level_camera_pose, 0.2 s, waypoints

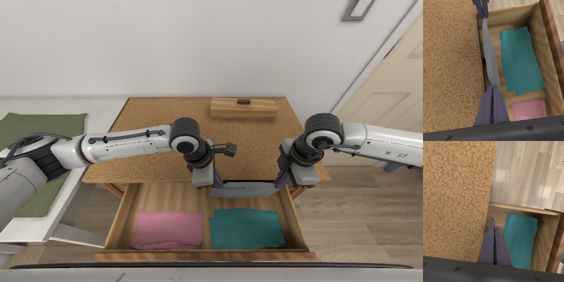R 230 485 214, 0 100 0, 0 0 -100, 2. L 26 483 215, 31 95 0, 1 0 -100, 3. Base. Head 0 50. Camera 1300, 0 77 64, 100 0 0
R557621304500600500500500400002 L506621304531595500501500400003 B500500500 E500500

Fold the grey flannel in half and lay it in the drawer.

R557621304500600500500500400000 L506621303531595500501500400000 E501500
